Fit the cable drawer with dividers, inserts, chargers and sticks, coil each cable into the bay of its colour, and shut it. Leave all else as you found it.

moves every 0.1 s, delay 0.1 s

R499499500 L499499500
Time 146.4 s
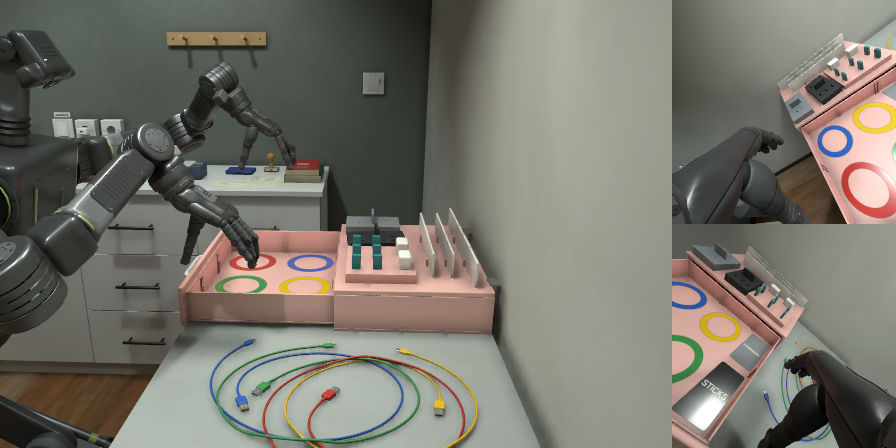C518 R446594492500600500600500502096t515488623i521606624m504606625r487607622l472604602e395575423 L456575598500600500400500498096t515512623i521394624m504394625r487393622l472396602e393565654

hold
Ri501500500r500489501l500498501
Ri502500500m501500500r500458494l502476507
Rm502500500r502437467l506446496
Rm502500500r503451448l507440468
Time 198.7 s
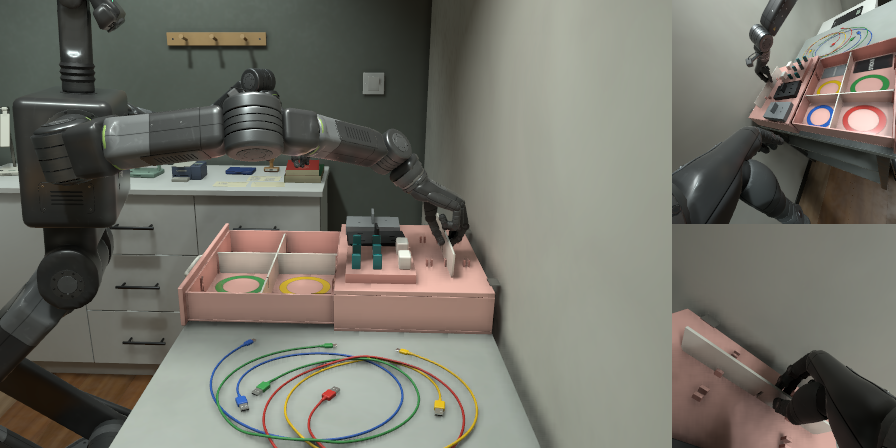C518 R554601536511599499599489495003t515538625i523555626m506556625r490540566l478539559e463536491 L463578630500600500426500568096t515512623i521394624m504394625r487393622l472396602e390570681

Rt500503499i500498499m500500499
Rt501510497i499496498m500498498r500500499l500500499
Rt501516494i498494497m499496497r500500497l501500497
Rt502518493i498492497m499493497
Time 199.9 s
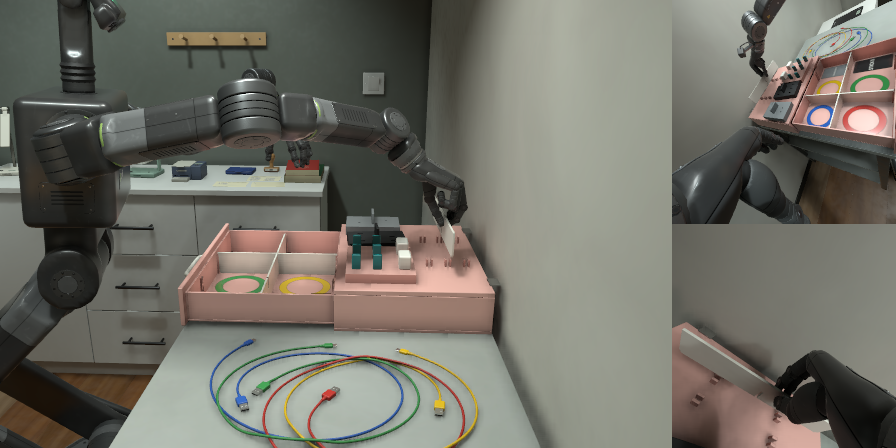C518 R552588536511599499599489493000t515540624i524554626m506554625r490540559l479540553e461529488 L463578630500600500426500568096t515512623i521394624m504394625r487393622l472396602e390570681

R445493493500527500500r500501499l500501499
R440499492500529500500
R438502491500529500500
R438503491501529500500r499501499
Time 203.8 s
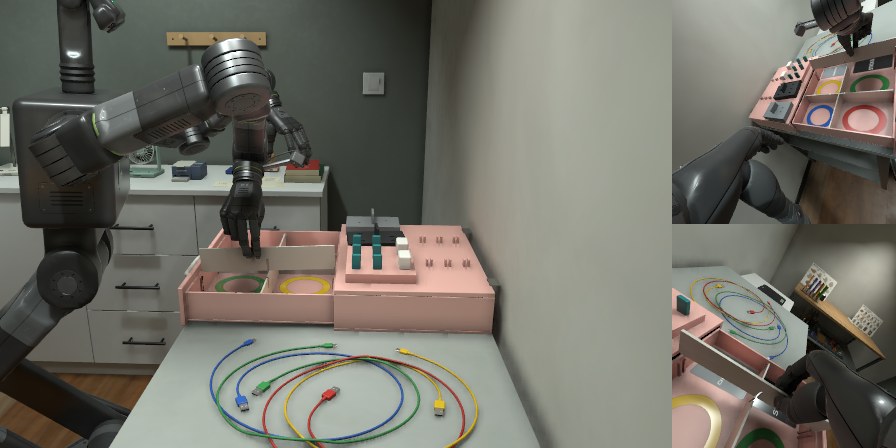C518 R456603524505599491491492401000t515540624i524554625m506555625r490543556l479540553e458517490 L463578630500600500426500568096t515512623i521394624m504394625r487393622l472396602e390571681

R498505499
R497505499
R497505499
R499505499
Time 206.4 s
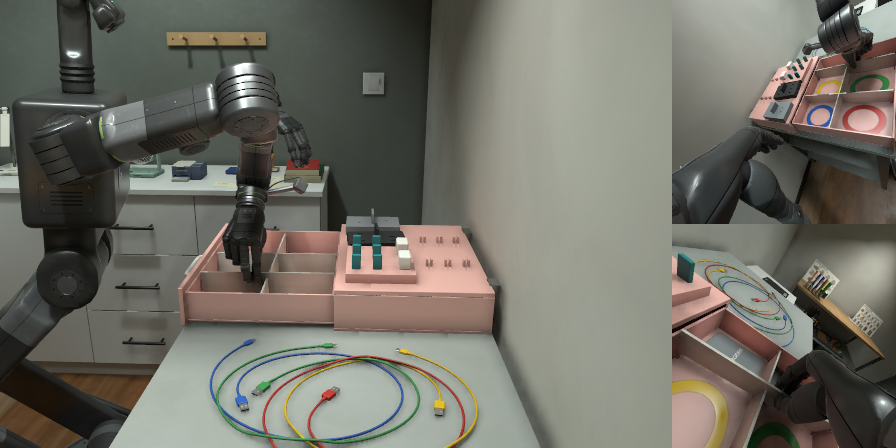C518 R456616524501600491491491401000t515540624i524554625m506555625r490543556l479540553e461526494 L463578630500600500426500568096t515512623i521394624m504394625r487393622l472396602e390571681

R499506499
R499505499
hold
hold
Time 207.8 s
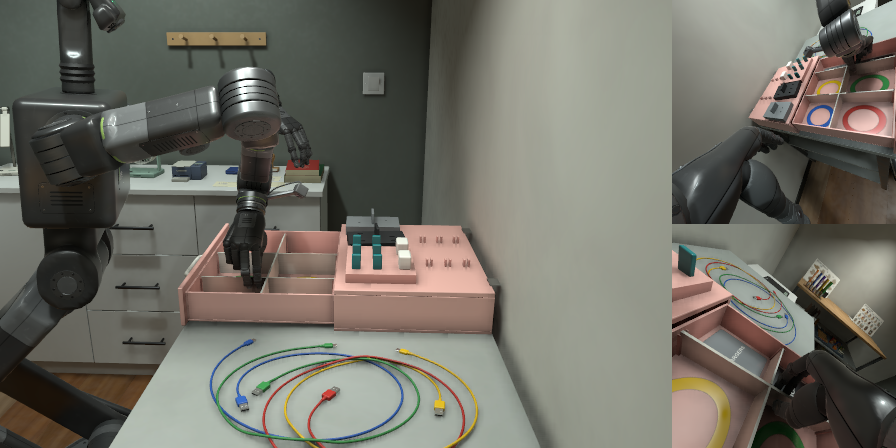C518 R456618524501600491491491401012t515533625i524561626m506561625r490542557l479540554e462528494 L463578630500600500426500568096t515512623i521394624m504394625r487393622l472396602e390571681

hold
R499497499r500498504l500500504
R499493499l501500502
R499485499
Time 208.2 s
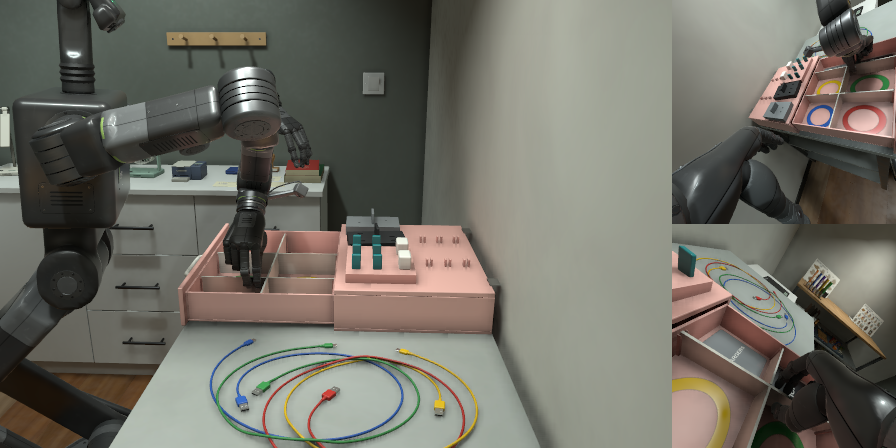C518 R456617524501600491491491401017t515531625i524563626m506563625r490540564l478539559e461527494 L463578630500600500426500568096t515512623i521394624m504394625r487393622l472396602e390571681

R499475499r500500502
R499468499
R499466499r500501501e491477495
R499471499499500500500r500501501
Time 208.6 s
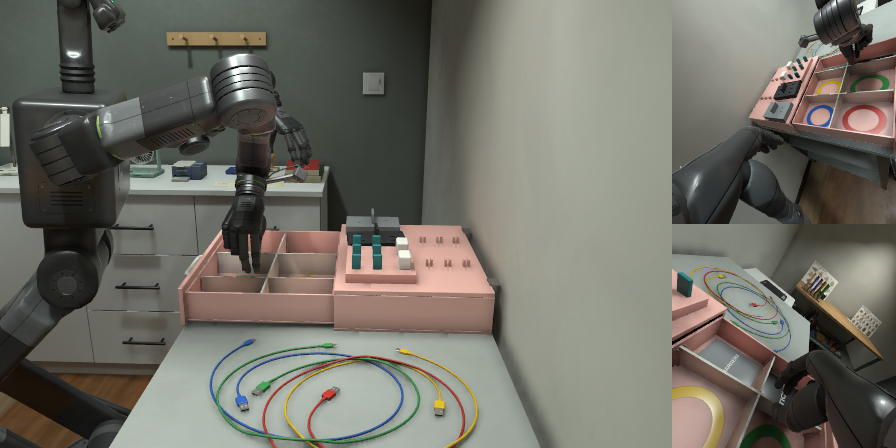C518 R456608524501600491491491401017t515531625i524563626m506563625r490539565l479539560e460522492 L463578630500600500426500568096t515512623i521394624m504394625r487393622l472396602e390571681

R499479499
R499488499
hold
R500498499
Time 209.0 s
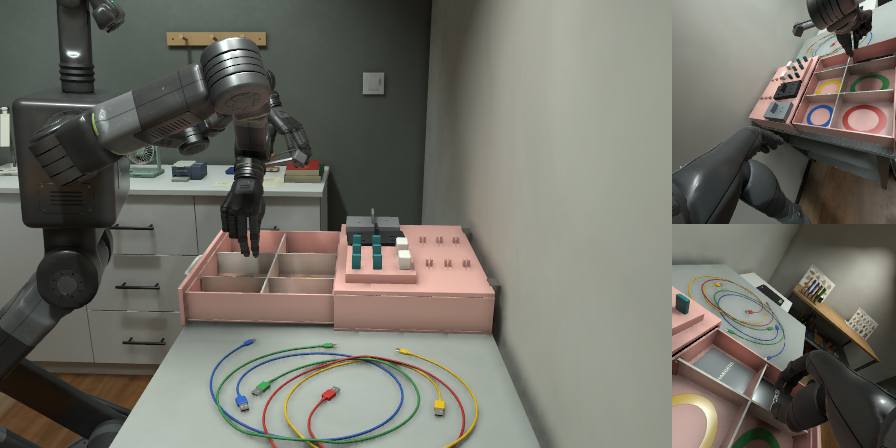C518 R456601524501599490491490401017t515531625i524563626m506563625r490540566l479539560e457516490 L463578630500600500426500568096t515512623i521394624m504394625r487393622l472396602e390570681

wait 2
R499499499 L499498499
R499494499e502505494 L499493499e501496498
R499485499501500499500e503506489 L498484499e501489497
R499476499e502503486 L498475498e501483495
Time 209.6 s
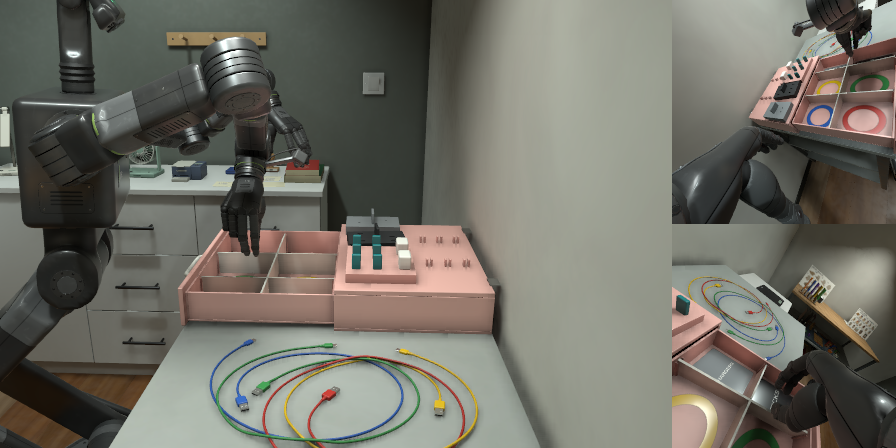C518 R456599525501599490491490401017t515531625i524563626m506563625r490540566l479539560e458517488 L463577630500600500426500568096t515512623i521394624m504394625r487393622l472396602e390569681

R499472498e501499488 L499471498e502479494
R499472499500500500500e500497490 L499471498e502477495
R500476499e500497493 L500475499e501479496
R500480499e500498495 L500480499e500482496
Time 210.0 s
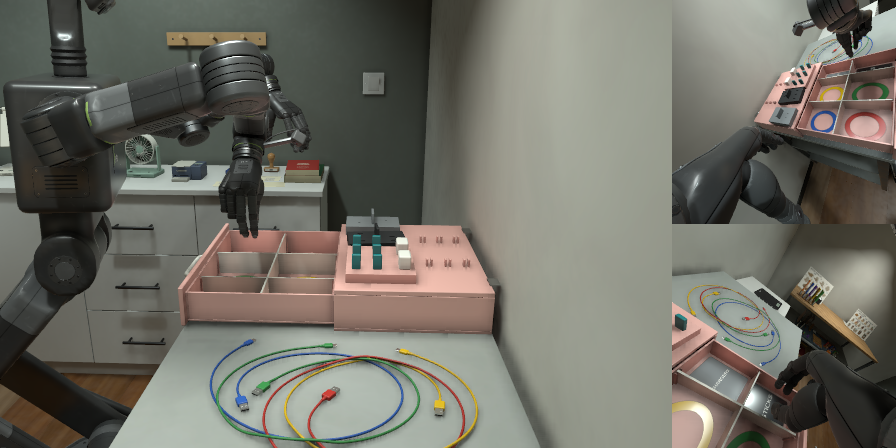C518 R456590524502600491491491401017t515531625i524563626m506563625r490540566l479539559e458516484 L463567630500600500426500568096t515512623i521394624m504394625r487393622l472396602e391562679

R500483499e501500495 L500483500e498483496
R499490499e501500498 Le497488497
R499497499500500500500 L499497499
hold
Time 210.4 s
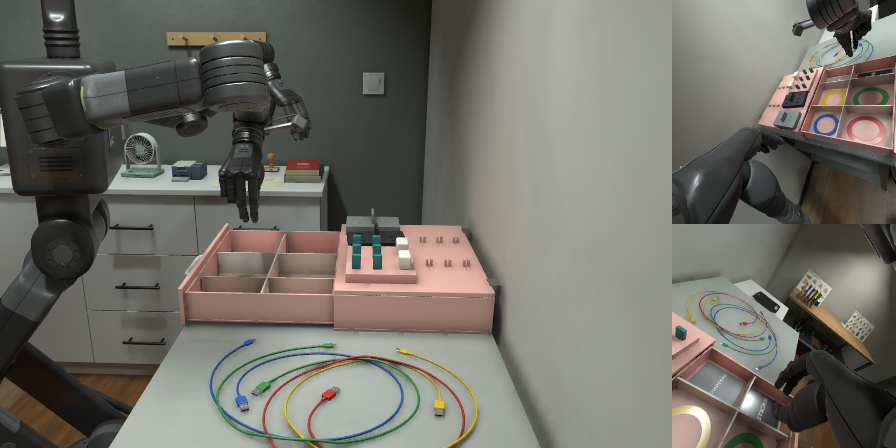C518 R456583524502600490491491401017t515531625i524563626m506563625r490540566l479539560e458516483 L463561630500600500426500568096t515512623i521394624m504394625r487393622l472396602e390555678

hold
hold
hold
B500501499
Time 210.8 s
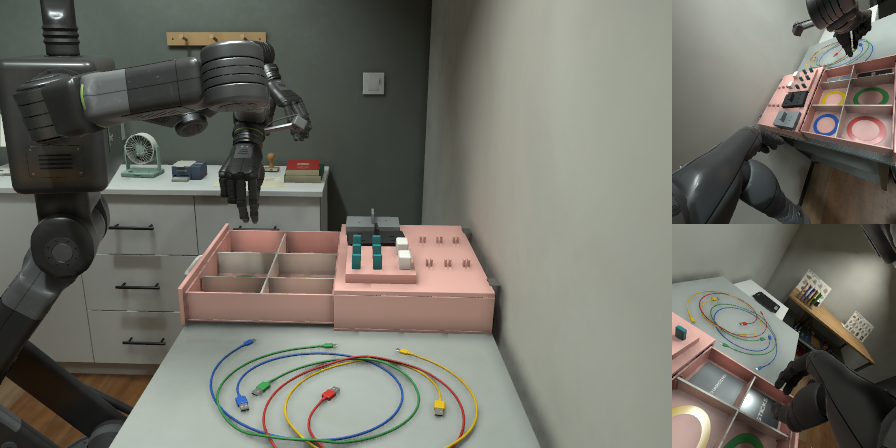C518 R456584525502599490491490401017t515531625i524563626m506563625r490540566l479539560e458516483 L463561630500600500426500568096t515512623i521394624m504394625r487393622l472396602e390556678

B499508494
B498520485
B497533475
B496544467
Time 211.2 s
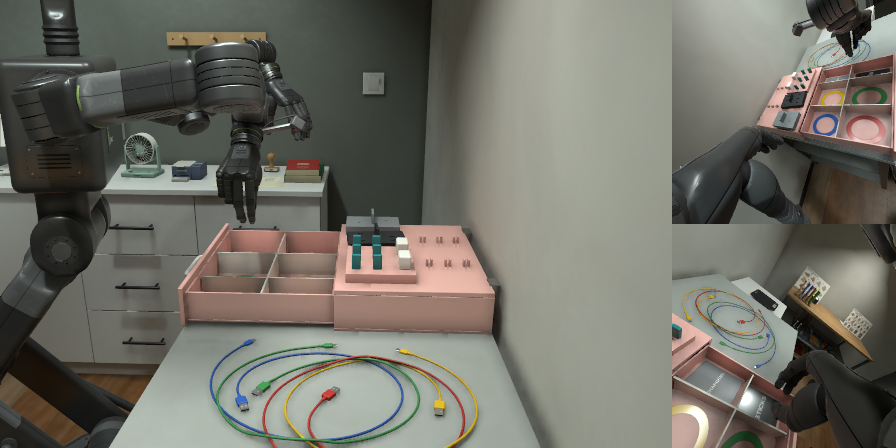C518 R454584525501600491488491401017t515531625i524563626m506563625r490540566l479539559e455516484 L464561631500600501429499570096t515512623i521394624m504394625r487393622l472396602e391556681

L498500506499500500500 B495551462
B494557457
B495557457
B495555458
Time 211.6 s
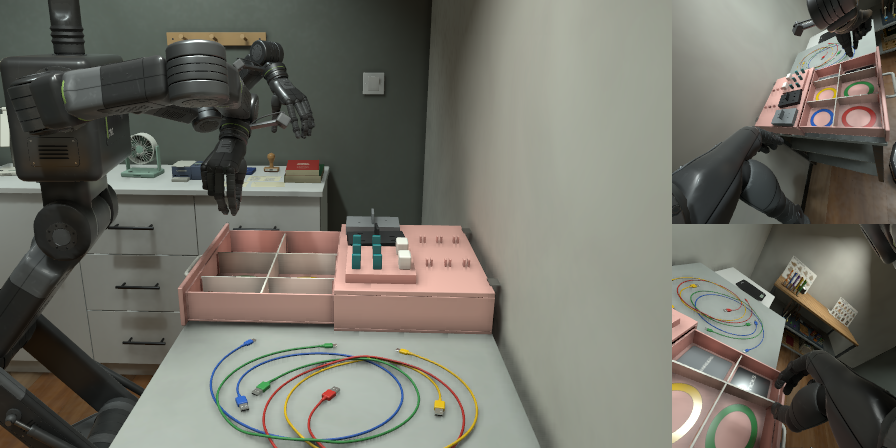C518 R444583538500599490477490403017t515531625i524563626m506563625r490540566l479539559e441516495 L465561642500600500437500578096t515512623i521394624m504394625r487393622l472396602e399556697

B496548463
B496540469
B497530477
B498518486
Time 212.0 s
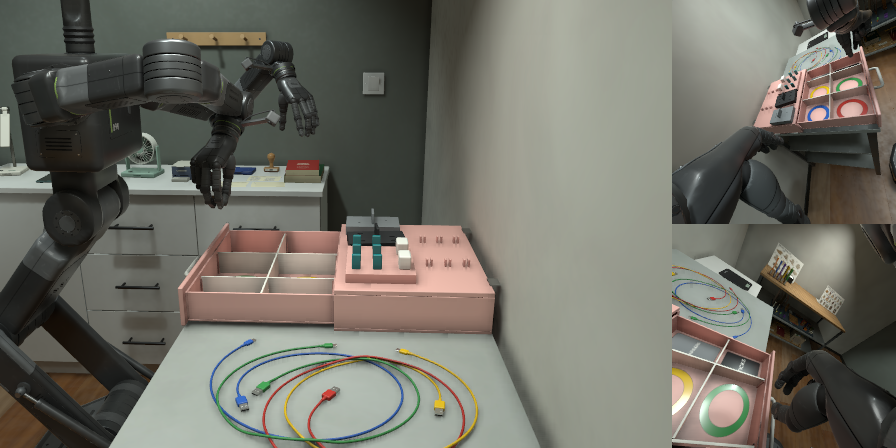C518 R436583549499599490467490406017t515531625i524563626m506563625r490540566l479539559e428516506 L469561650500600500446500584096t515512623i521394624m504394625r487393622l472396602e409556712

hold
hold
hold
hold
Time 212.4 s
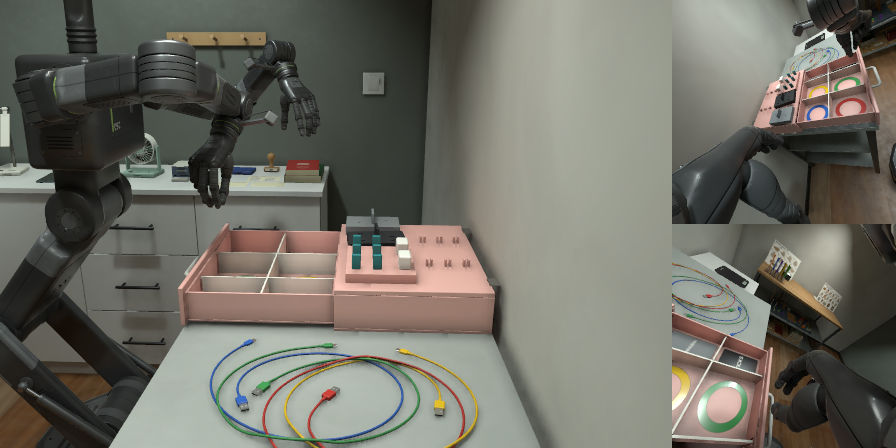C518 R435584549499600490466491407017t515531625i524563626m506563625r490540566l479539560e425516509 L469561650500600500447500585096t515512623i521394624m504394625r487393622l472396602e412556715

hold
hold
hold
hold
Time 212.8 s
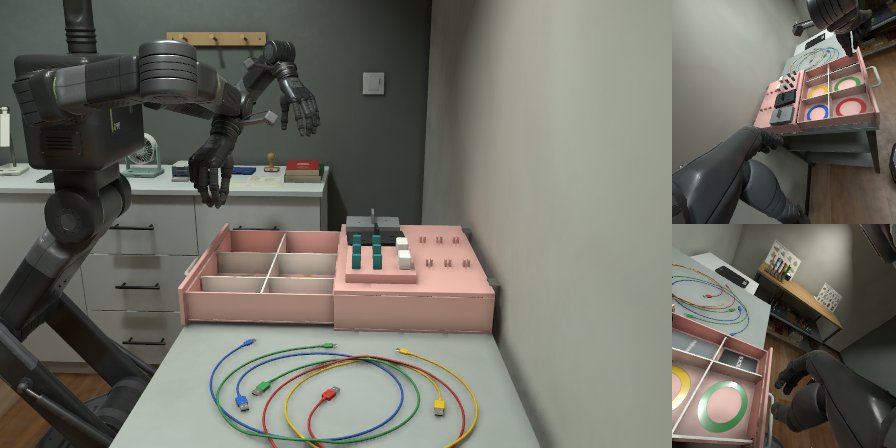C518 R435583550499599490466490407017t515531625i524563626m506563625r490540566l479539560e426516509 L469561650500600500447500585096t515512623i521394624m504394625r487393622l472396602e412556715

hold
R504500501500497500500t500499500m500501500
R510501504500493500500e503492510
R521502509500486500500e505484519
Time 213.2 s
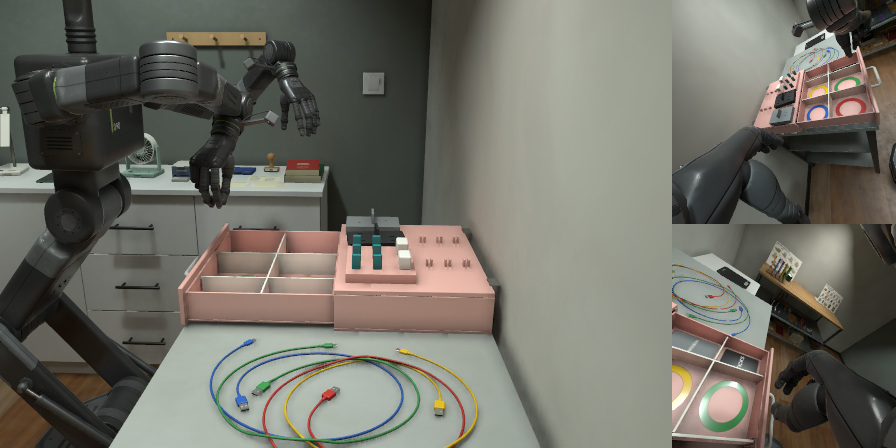C518 R436584550499599490468490406018t515530625i524563626m506563625r490540566l479539559e426516510 L469561650500600500447500585096t515512623i521394624m504394625r487393622l472396602e412556715

R531503512500479500500e505475527
R539504515500474500500e505474532
R543504516500471500500e504481527
R545504516500470500500e504493519
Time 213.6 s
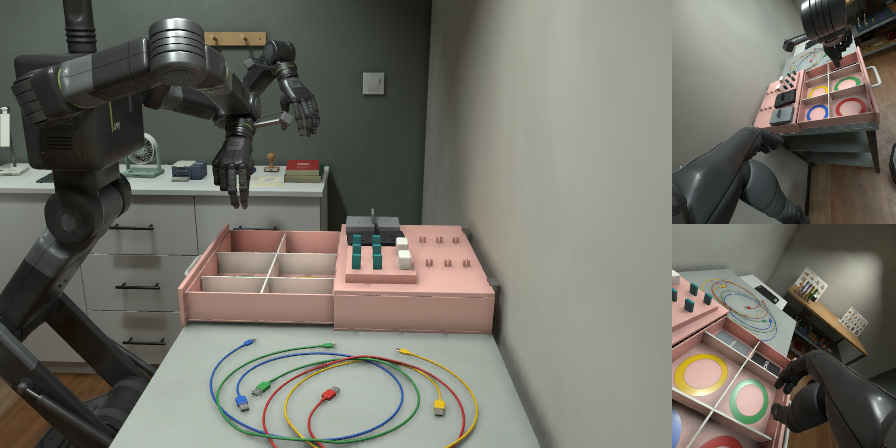C518 R452586556502599490501490401018t515530625i524563626m506564625r490540566l479539560e428506521 L469561650500600500447500585096t515512623i521394624m504394625r487393622l472396602e412556715

R545505516500470500500e504499515
R545505516500470499500e504502512
R545505517500470499500e504507507
R545505517500470499500e504511503
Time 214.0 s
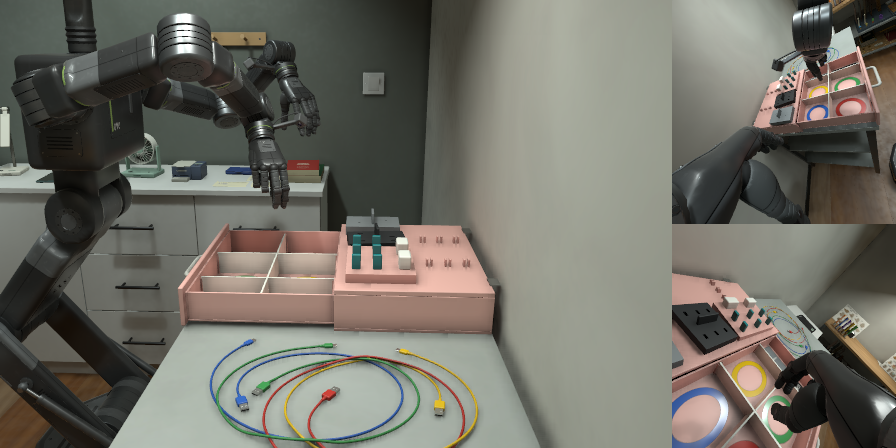C518 R468588562505599491536489407019t515530625i524563626m506564625r490540566l479539559e429506526 L469561650500600500447500585096t515512623i521394624m504394625r487393622l472396602e412556715

R545506517500470500500
R544505517500470499500
R544505517500470499500
R545505516501470499500
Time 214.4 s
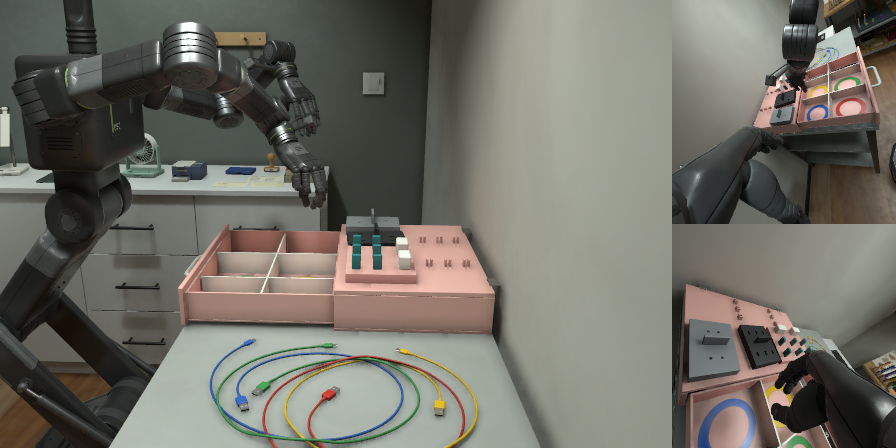C518 R486590569508599492570489429019t515530625i524563626m506564625r490540566l479539559e431510527 L469561650500600500447500585096t515512623i521394624m504394625r487393622l472396602e412556715

R546505516501470500500
R545506516501470500500
R544506517500471500500e505524501
R542505515500472499500e505526503
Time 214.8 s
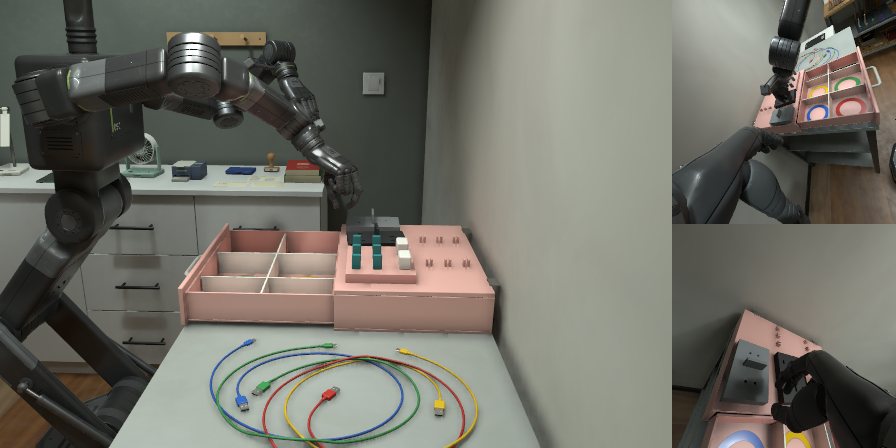C518 R507593577510599496594490467019t515530625i524563626m506564625r490540566l479539559e433516529 L469561650500600500447500585096t515512623i521394624m504394625r487393622l472396602e412556715

R538504513501475499500
R528502509501481499500
R518502506501488500500
R508501503501494500500
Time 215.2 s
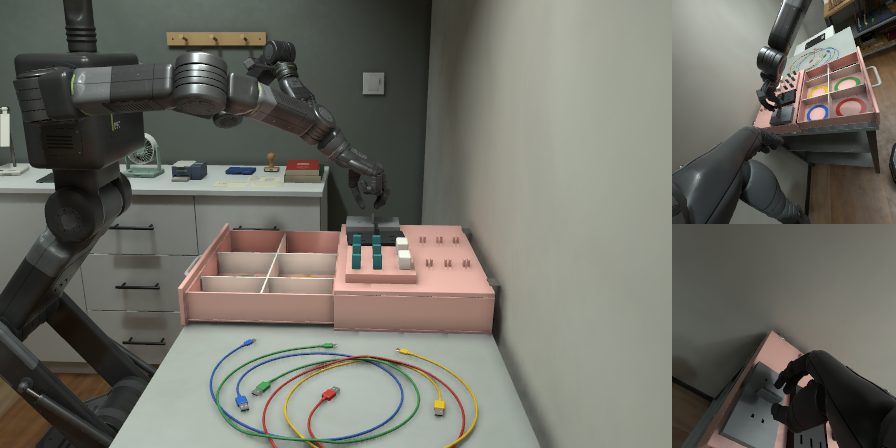C518 R518594581510599498599490492019t515530625i524563626m506564625r490540566l479539559e434522531 L469561650500600500447500585096t515512623i521394624m504394625r487393622l472396602e411555715

hold
R499500499501500499500
hold
hold
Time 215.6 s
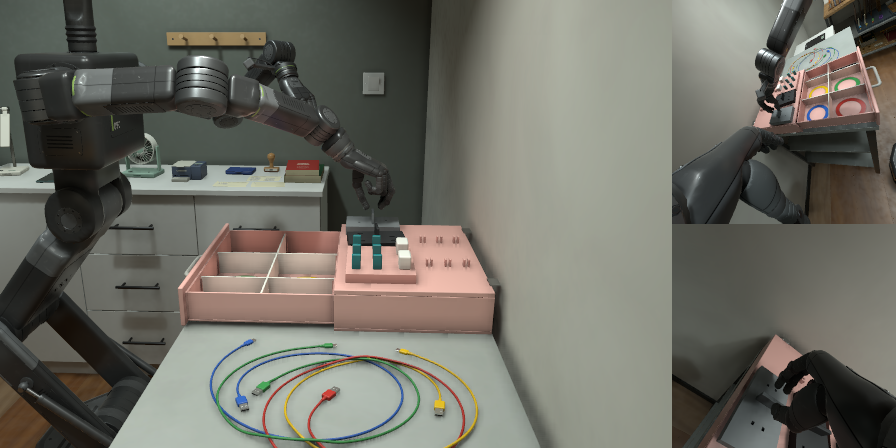C518 R520594581511599499599489495019t515530625i524563626m506564625r490540566l479539559e434523532 L469561650500600500447500585096t515512623i521394624m504394625r487393622l472396602e411555715

R498499499
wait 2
R499502499
R499505500
R498510500
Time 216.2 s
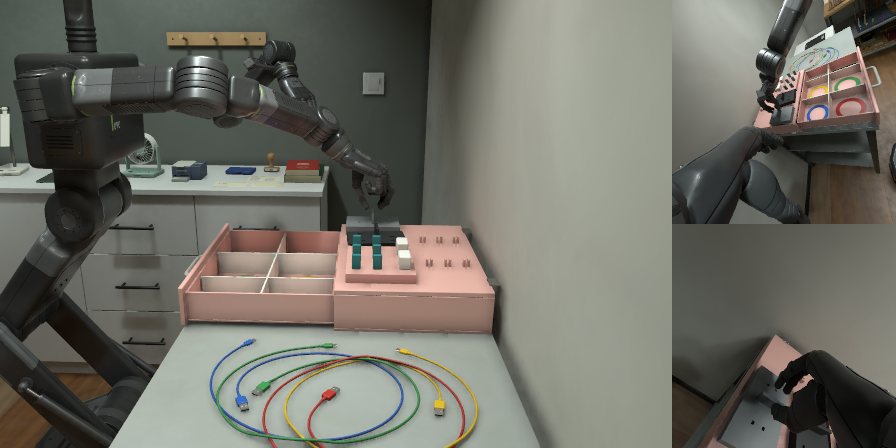C518 R520595581511599499599489495019t515530625i524563626m506564625r490540566l479539559e434524531 L469561650500600500447500585096t515512623i521394624m504394625r487393622l472396602e411555715

R498512500
R498512499
R499509499
R499504499
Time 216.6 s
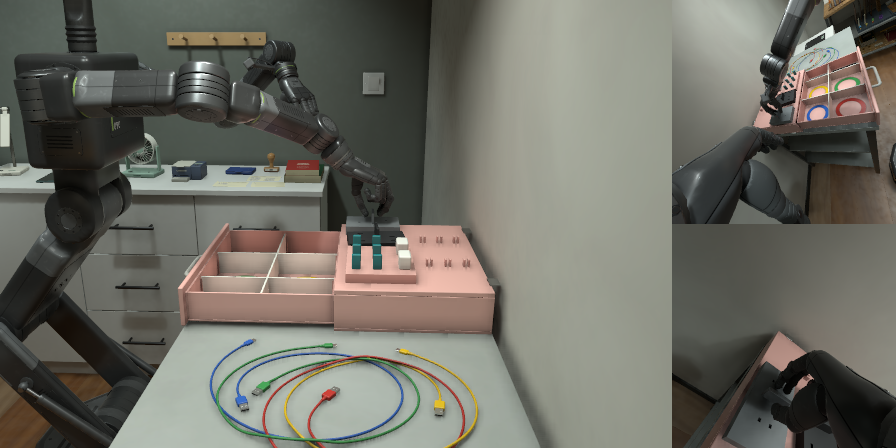C518 R519600582511599499599489495019t515530625i524563626m506564625r490540566l479539559e434526532 L469561650500600500447500585096t515512623i521394624m504394625r487393622l472396602e411555715

hold
hold
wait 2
R499499499t500506500i499494500m500495500
hold
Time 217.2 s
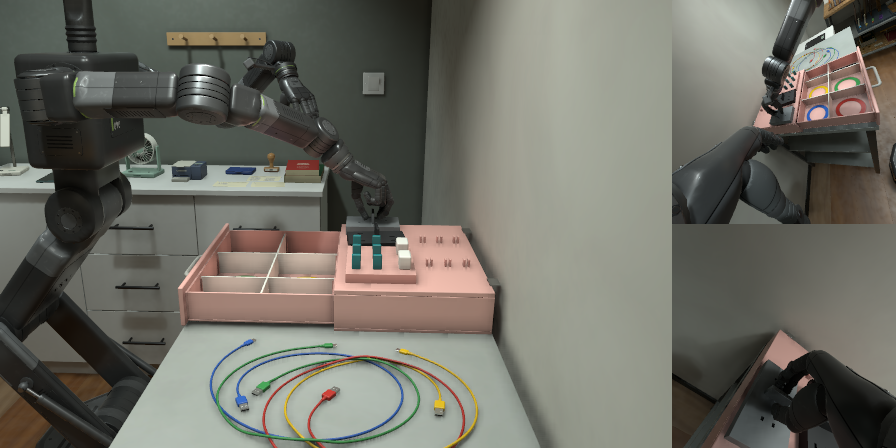C518 R519601582511599499599489495018t515530625i524563626m506563625r490540566l479539559e434527533 L469561650500600500447500585096t515512623i521394624m504394625r487393622l472396602e411555715

Rt500506500i500493500m500495500
Rt500506500i500493500m500495500
Rt500506499i500493499m500495500
Rt500503500i500498499m500495500
